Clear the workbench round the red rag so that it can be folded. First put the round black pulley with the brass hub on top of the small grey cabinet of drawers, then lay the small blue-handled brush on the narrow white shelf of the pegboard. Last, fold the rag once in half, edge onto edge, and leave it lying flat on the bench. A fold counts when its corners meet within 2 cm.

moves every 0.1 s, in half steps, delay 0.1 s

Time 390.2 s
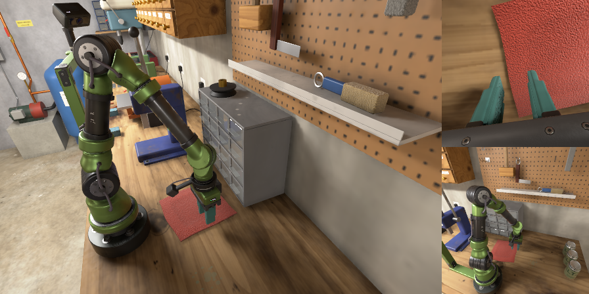C532 R483640373497600506448493585035e437521376

R504542500
R504534500
R504524498
R502512499
R500506500
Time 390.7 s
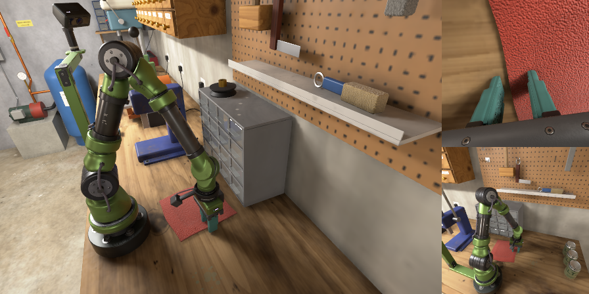C532 R484649373496600506448493585035e447525379

R500506500500498500491
R497506504501500502500
R496506506503500501483
R494506510504500503500
R493506513504500503478
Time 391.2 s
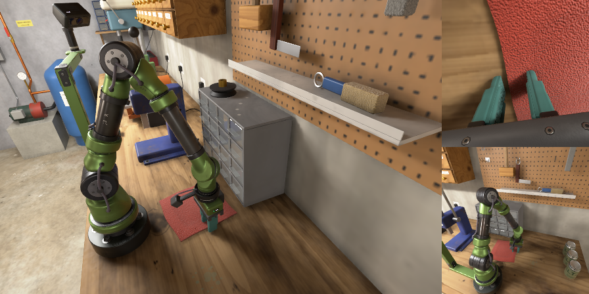C532 R483649374495600508448491585024e447525378

R496506509503500501500
R492506511501500502492
R490506512500500500493
R489506510500500500494
R493506508500500500494
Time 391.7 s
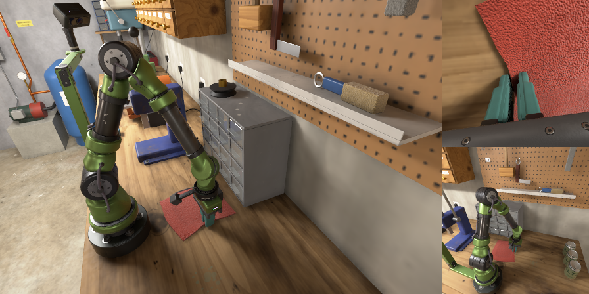C532 R482649376495599509448489585012e447525378

R496506504500500500494
hold
hold
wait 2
R490484512494500496500
R481462525488500495500
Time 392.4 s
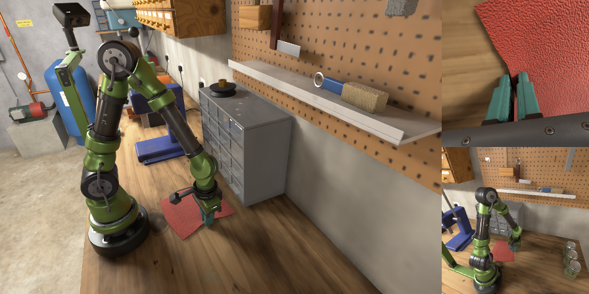C532 R482648377495599509449490585010e446524378

R472448543487500493500
R465446555487500493500
R458456568490500494500
R454472574491500496500
R453492572485500492500
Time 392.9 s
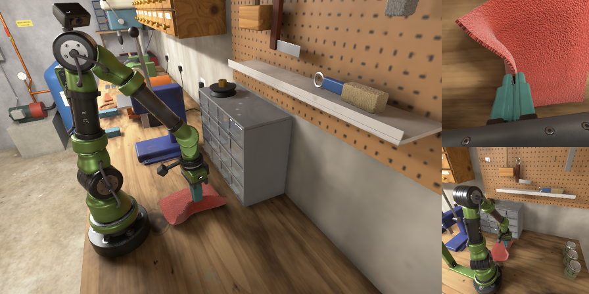C532 R473636391502600498448503585004e427519375

R458506568478500487500
R465514555474502484500
R472516543473502482500
R478516533471502483500
R485516528471502483500
